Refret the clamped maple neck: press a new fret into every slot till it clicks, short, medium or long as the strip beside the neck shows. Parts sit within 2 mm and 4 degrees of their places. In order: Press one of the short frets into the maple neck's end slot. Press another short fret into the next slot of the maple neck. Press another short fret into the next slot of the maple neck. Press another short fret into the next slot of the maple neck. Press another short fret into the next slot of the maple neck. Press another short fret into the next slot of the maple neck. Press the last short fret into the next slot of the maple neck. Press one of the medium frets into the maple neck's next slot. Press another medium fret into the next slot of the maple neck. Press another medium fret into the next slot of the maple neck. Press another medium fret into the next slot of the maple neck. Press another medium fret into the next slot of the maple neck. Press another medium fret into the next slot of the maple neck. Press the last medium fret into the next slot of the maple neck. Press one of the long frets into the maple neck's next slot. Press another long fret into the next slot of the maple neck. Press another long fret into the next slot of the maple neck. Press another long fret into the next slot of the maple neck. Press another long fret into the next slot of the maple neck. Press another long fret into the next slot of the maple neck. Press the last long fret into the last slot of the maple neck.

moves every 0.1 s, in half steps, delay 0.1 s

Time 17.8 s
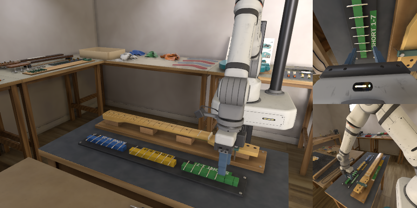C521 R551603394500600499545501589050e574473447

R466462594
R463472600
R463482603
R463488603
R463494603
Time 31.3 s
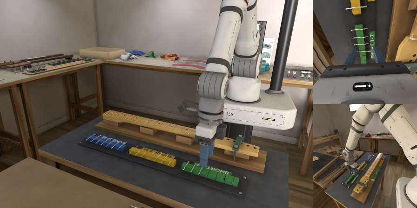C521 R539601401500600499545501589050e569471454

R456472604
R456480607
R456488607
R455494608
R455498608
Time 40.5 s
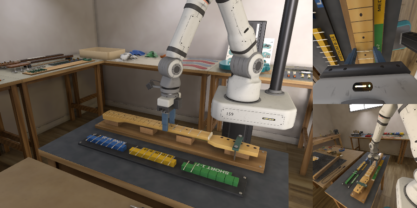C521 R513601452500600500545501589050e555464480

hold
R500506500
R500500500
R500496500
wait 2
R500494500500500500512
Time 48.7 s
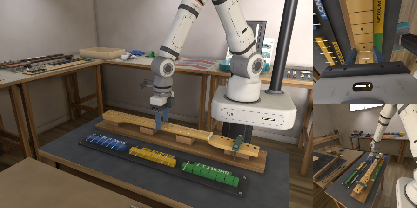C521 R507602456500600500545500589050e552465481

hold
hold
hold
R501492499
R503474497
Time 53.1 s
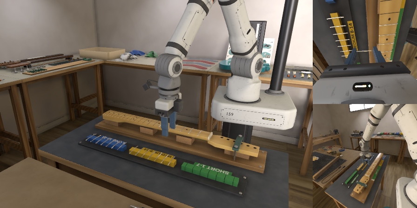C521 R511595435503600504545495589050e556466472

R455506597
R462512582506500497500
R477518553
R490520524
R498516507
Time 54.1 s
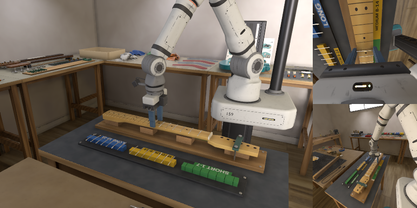C521 R501600458505600508545490589050e548467480

R500500503499500501500
R501502507497500503500
R501504507490500507500
R500506503484500507500
R500508500489500505500
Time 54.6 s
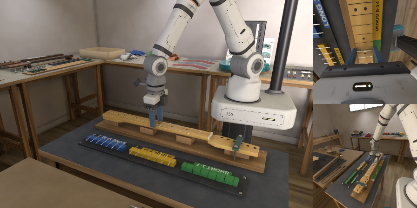C521 R501600458501600504545496589050e549466481

R501510499496500501500
R501514499
R501516499
R500518500
hold
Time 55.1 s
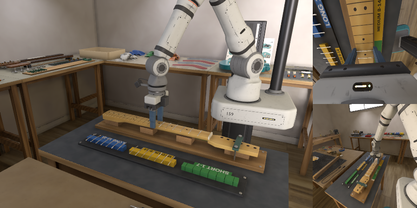C521 R501602458500600500545500589050e549466482

R501508499
R501502499
R501498499
hold
R501496499
hold
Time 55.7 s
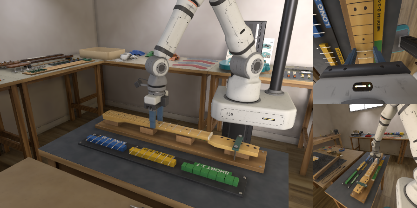C521 R501602458500600500545500589050e549466483

hold
R501494499
R501492499
hold
hold
R501492499500500500516
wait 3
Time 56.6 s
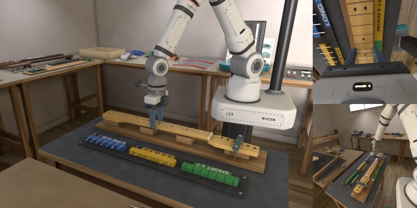C521 R501601458500600500545500589056e549466483

hold
hold
R500490500
R500474497
R506464477
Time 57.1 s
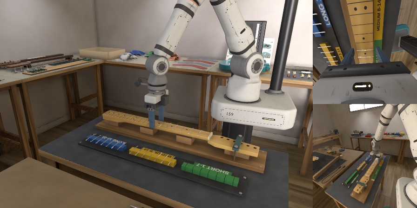C521 R501600458500600500545500589066e550465483

R518470444
R525482414
R525492400
R527500401
R525506403
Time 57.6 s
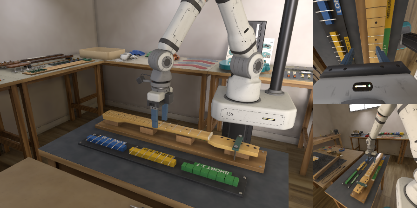C521 R505594444500600500545500589066e555464478

R525514403
R525520403
R525528406
R524538410
R519550428
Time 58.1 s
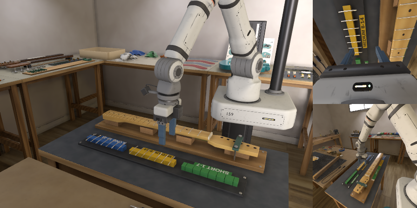C521 R511598419500600501545499589066e556470464

R513560454
R506552477
R503536492
R500518497
R500510503
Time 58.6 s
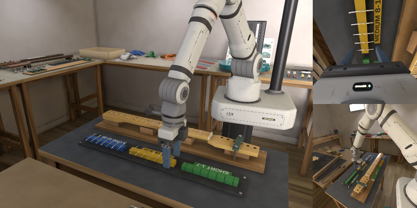C521 R514610408500600500545500589066e553479453

hold
hold
hold
R500498500500500500481
hold
hold
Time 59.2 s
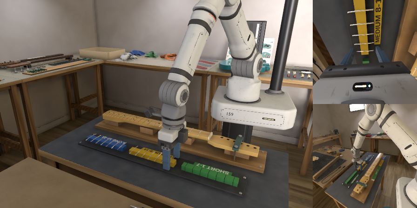C521 R514611409500600500545500589066e552480453

R500500500
hold
hold
R500498500
R500484500500500500490
R499468504
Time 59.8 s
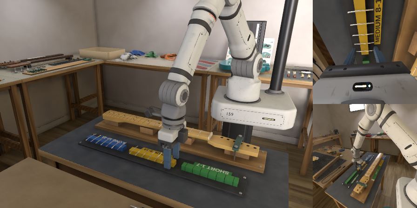C521 R514611409500600500545500589054e552480453

R491450525
R484442549
R474444573
R470456590
R465470599
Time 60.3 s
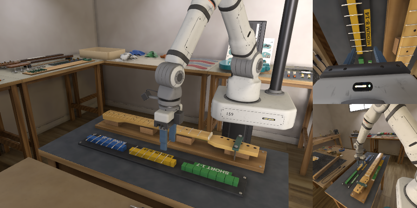C521 R511599419500600500545500589054e555472462

R463478600
R463484603
R463488603
R463496603
R465502599
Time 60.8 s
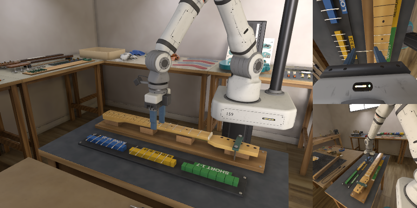C521 R502594444500600500545500589054e553466477

R469510586
R475516569
R487520541
R496518515
R500512500
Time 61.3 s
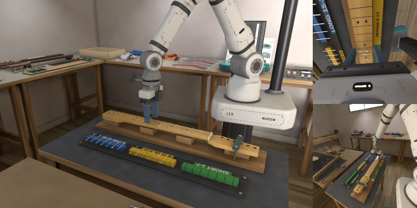C521 R496598461501600500545500589054e549465485

R500506497
R500502500
hold
hold
R500508500
R499514501
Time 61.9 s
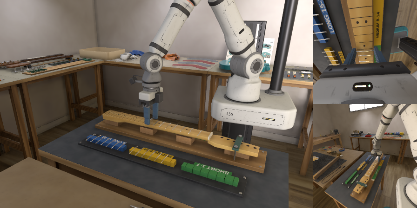C521 R496599461500600500545500589054e548466485

R500516500
R500512500
R501512499
R500516500
R500518500
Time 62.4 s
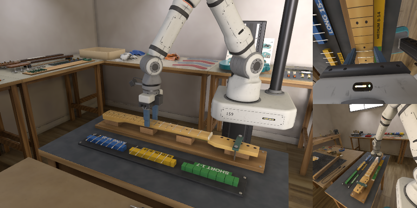C521 R496601461500600500545500589054e546467484

hold
R501508499
R501500499
R501498499
R501496499
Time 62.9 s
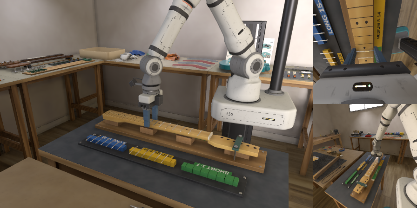C521 R496602461500600500545500589054e546468484

hold
hold
R501496499500500500512
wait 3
R500490500
R501472499
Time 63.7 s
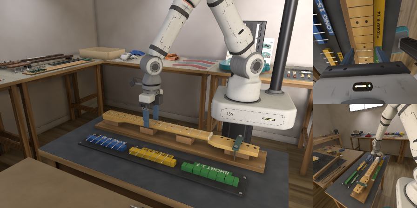C521 R496601461500600500545500589066e546467484

R506464477
R515468444
R522482414
R527492401
R527502401
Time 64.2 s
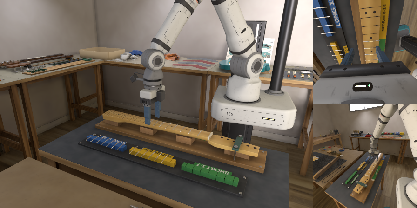C521 R498595451500600500545500589066e551465481

R527506401
R527512401
R527518404
R527528407
R525538411
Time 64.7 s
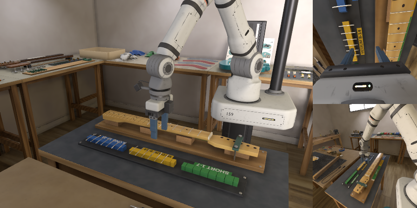C521 R505597427500600500545500589066e553470468

R521548427
R512558452
R505552476
R502538493
R501518499
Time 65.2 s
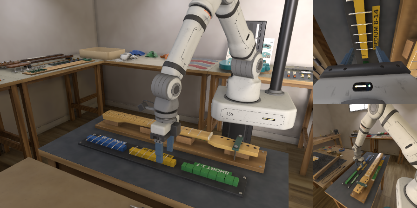C521 R509609412500600501545499589066e551479456

R501508501
R499502501
hold
R500500500
hold
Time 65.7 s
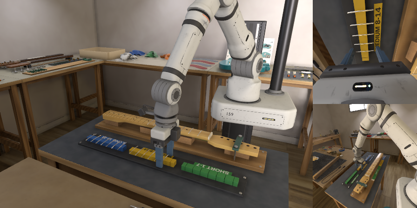C521 R509611411500600500545500589066e550480455

hold
R500500500500500500481
hold
hold
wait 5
R500496500
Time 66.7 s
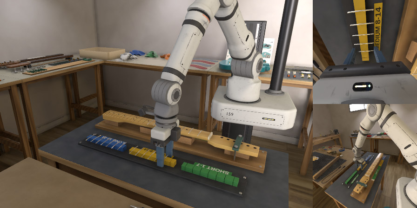C521 R509612411500600500545500589054e550481455

R499484501
R498468507500500500490
R493450527
R484440549
R474444573
